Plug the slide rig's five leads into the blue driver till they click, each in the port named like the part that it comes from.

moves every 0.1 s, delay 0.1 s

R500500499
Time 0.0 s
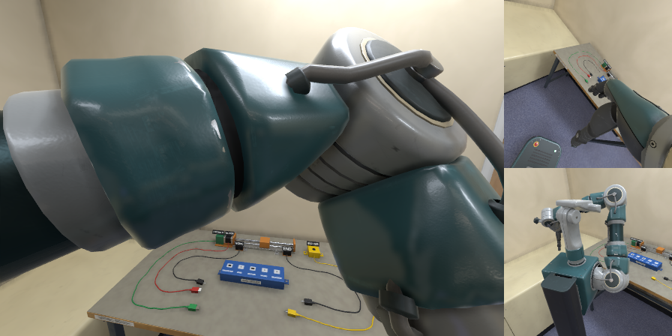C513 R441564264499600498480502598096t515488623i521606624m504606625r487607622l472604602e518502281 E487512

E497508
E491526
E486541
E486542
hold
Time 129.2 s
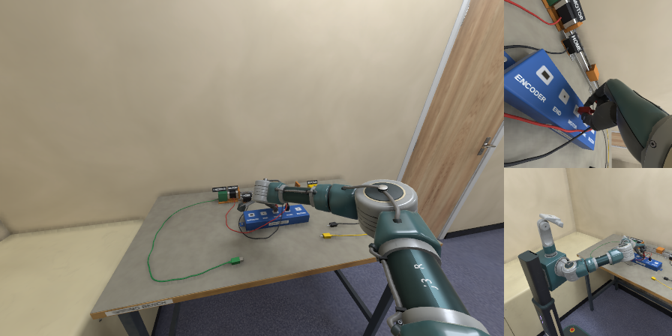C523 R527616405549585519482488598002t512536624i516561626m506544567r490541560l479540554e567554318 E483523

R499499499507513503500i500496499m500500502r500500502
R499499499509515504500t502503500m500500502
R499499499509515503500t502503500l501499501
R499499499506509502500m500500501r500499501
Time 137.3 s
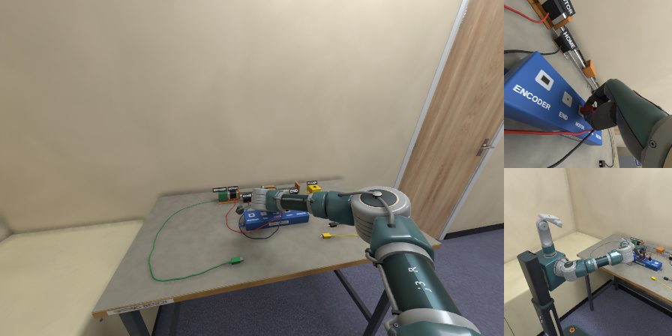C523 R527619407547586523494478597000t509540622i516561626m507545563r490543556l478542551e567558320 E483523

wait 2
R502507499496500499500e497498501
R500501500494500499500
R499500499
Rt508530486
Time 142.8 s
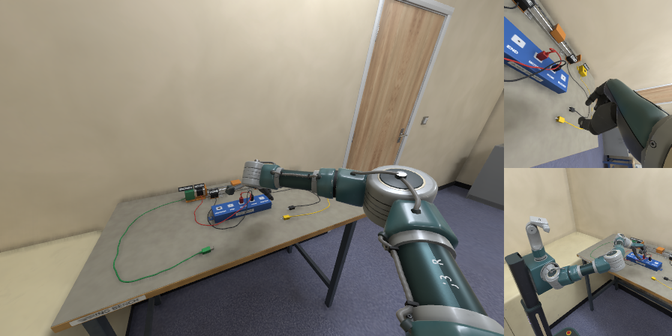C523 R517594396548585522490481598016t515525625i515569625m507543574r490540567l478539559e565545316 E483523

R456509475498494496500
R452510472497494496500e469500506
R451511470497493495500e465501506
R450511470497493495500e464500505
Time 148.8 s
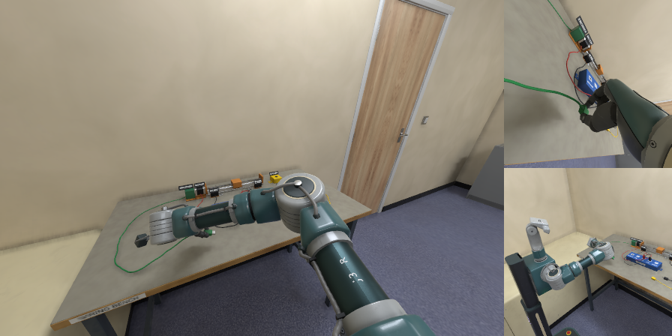C523 R461611368534590527491475596004t515534624i516560625m507545563r490542556l478542551e528553322 E483523

R511483516509519523500
R511484517510520523500
R510487517510519524500
R509490518510519524500
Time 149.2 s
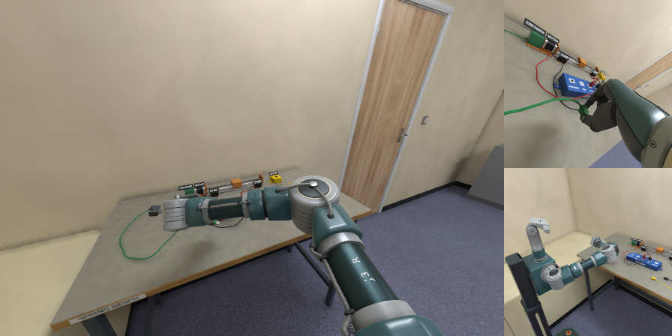C523 R464605375512594533524465591004t515534624i516560625m507545563r490542556l478542551e533554323 E483523

R509492519509520523500
R509495520509520523500e504509501
R508496521510519524500
R508497521510519523500
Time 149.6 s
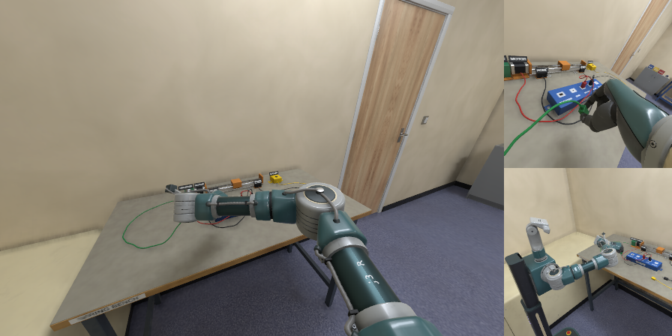C523 R468602384491589545560469573004t515534624i516560625m507545563r490542556l478542551e537559323 E483523

R506499522510519523500
R500501525511519521500
R495505528512518518500
R489510529511514513500
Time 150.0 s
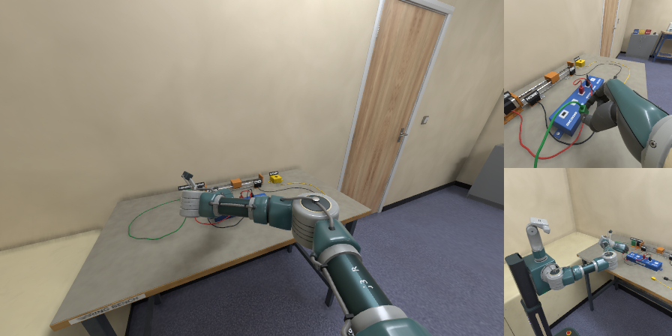C523 R468602397479573565588485546004t515534624i516560625m507545563r490542556l478542551e532567323 E483523

R486514528510511507500e461514494
R486515524508507501500
R488514518506504498500
R492511511503501497500
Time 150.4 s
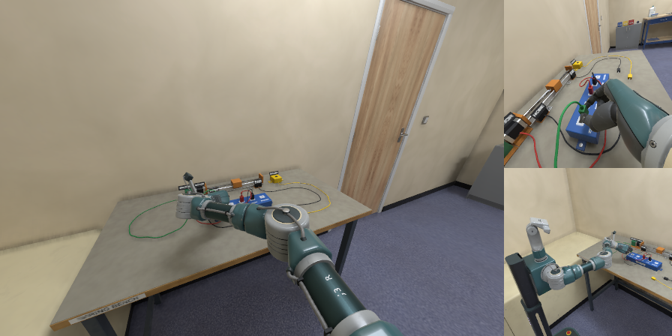C523 R464607408483564575593485534004t515534624i516560625m507545563r490542556l478542551e521571321 E483523

R495507505502500497500
R498502502
R499500499500499499500
hold
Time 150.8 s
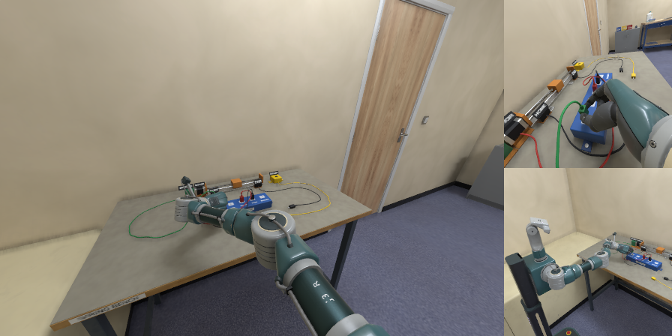C523 R463610411485563576593482533004t515534624i516560625m507545563r490542556l478542551e514574319 E483523

hold
hold
R498502500501500499500
R498504501501500498500
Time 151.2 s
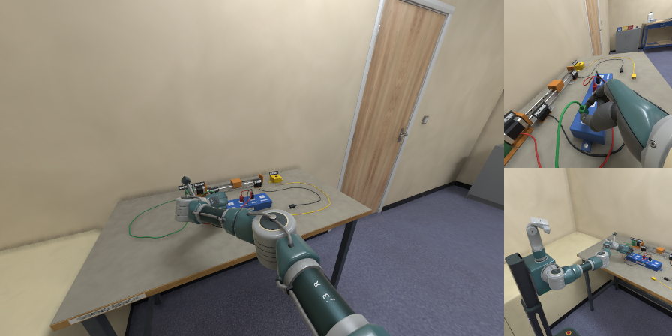C523 R462610411486563576592481533004t515534624i516560625m507545563r490542556l478542551e513574319 E483523

R498505500
R498504499500500499500
R499504499
R499504499
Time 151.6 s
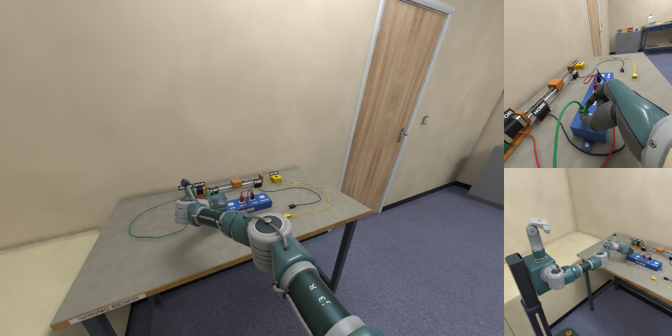C523 R462613412487563576592480533004t515534624i516560625m507545563r490542556l478542551e511576318 E483523

R497503498
R495502496
R498502497499500504500
R502502499497500509500
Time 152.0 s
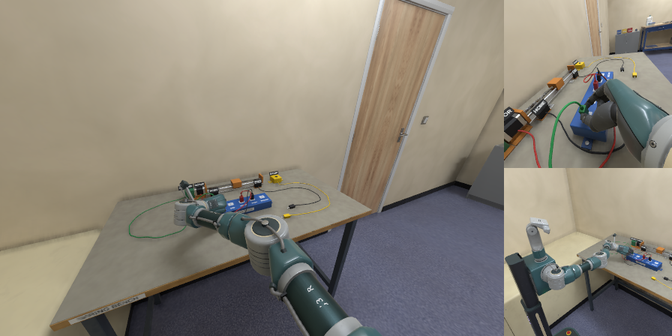C523 R461614412486563576593481533003t514534624i516560625m507545563r490542556l478542551e510576318 E483523

R505503500496500511500
R506503501496500511500
R504503500497500507500
hold
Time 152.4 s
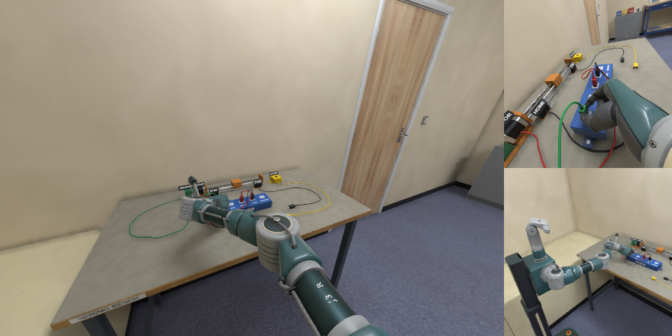C523 R463614412477564573594496533004t515534624i516560625m507545563r490542556l478542551e516576320 E483523

hold
hold
R500505499500499498500
R500508499500499497500t506533484r500501500
